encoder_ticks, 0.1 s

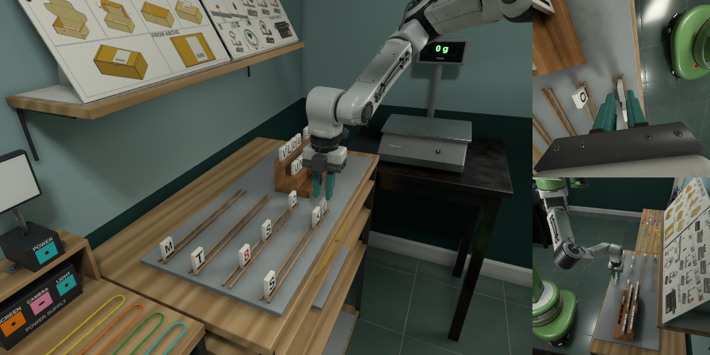R joints 72 83 -131 131 55 -65 -14, 661 -99 80, 0 0 -100, -99 12 0, 21. Torso joints 550. Base. Camera 511 656 520, 33 -83 -46, -94 -35 -4
2865,2991,553,3536,2673,1304,1894,21,550,0,0,2048

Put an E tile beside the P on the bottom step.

2863,2975,541,3518,2659,1310,1891,21,550,0,0,2048
